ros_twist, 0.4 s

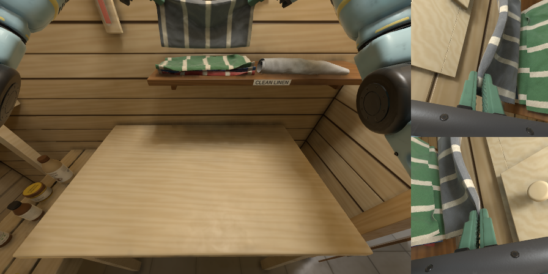R 755 -134 1295, 64 64 -42, 55 0 84, 4. L 753 127 1299, 65 -64 -42, -54 0 -84, 10. Base. Head 0 42. Camera 216 0 1262, 74 0 -67, 0 -100 0

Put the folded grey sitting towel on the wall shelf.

right_twist: {linear: {x: 0.047, y: 0.000, z: -0.066}, angular: {x: 0.00, y: -0.11, z: 0.00}}
right_gripper: {position: 0.000}
left_twist: {linear: {x: 0.047, y: 0.001, z: -0.068}, angular: {x: 0.00, y: -0.10, z: 0.00}}
left_gripper: {position: 0.000}
cmd_vel: {linear: {x: 0.000, y: 0.000}, angular: {z: 0.000}}
head: {pan: 0.00, tilt: 0.00}
